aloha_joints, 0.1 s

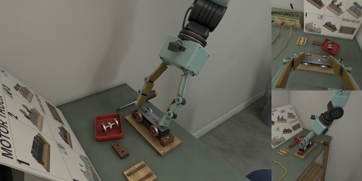R joints 45 35 125 -77 -25 -144, 655 -431 92, 57 0 -82, 1 -100 0, 111. Torso joints 120. Camera 976 -64 477, -48 -69 -54, -82 57 0
[0.786, 0.605, 2.183, -1.350, -0.428, -2.516, 0.63, 0.120]

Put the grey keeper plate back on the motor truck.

[0.786, 0.607, 2.185, -1.344, -0.429, -2.522, 0.58, 0.120]
